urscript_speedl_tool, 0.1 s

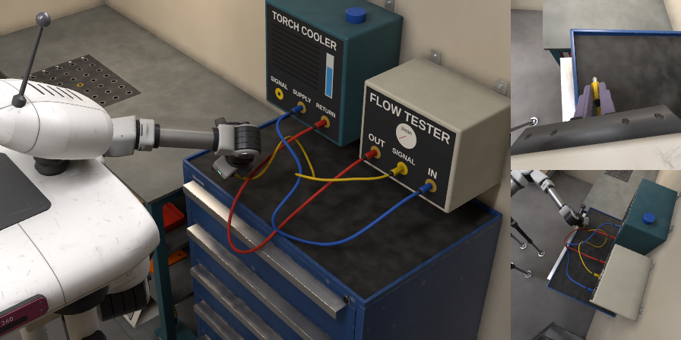R -89 1141 1584, -23 78 59, 71 -28 65, 14. Base. Camera 2143, -1 58 81, 100 2 0

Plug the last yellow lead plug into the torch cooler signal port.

speedl(in_tool([0.123, 0.101, -0.042, -0.39, -0.01, 0.92]), a=5)
rq_move(255)
set_base([0.000, 0.000, 0.00])
